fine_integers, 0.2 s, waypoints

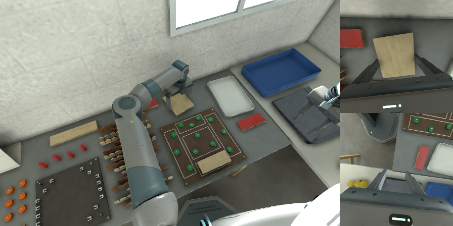R 405 -358 217, 0 0 -100, 97 26 0, 66. L 734 106 27, 0 0 -100, 41 -91 0, 124. Base. Camera 134 222 880, 53 -5 -85, -14 -99 -3
40501,-35770,21681,-19061,-24931,41,6627,73386,10587,2731,-30699,-6609,-20,12448,0,0,0

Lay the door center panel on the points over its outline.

40484,-35776,21711,-19082,-24934,64,6627,72538,10429,5931,-30234,-8433,-6,11100,6,7,2
